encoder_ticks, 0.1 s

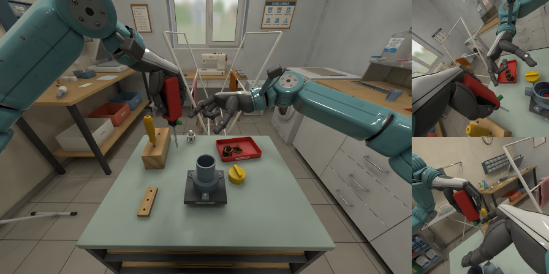R joints 103 34 -80 81 143 -52 16, 534 4 1097, -58 69 -42, 77 64 0, 61, tips 15 -5 124, 15 98 125, 6 43 74. L joints 108 30 -57 94 77 -90 27, 564 94 1130, 6 -2 -100, -82 56 -6, 39, tips 16 -21 124, 24 -79 125, 7 -72 126. Torso joints 213. Base. Head 0 35. Camera 197 0 1284, 82 0 -57, 0 -100 0
3215,2430,1142,2966,3676,1454,2228,61,15,-5,124,15,98,125,6,43,74,3281,2387,1396,3119,2926,1021,2357,39,16,-21,124,24,-79,125,7,-72,126,213,0,0,2048,2047,2447

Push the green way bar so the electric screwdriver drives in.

3215,2431,1142,2967,3676,1455,2228,60,15,-5,124,15,98,125,6,43,74,3282,2371,1422,3171,2998,1014,2331,24,16,-47,116,24,-79,125,6,-54,120,213,0,0,2048,2047,2447
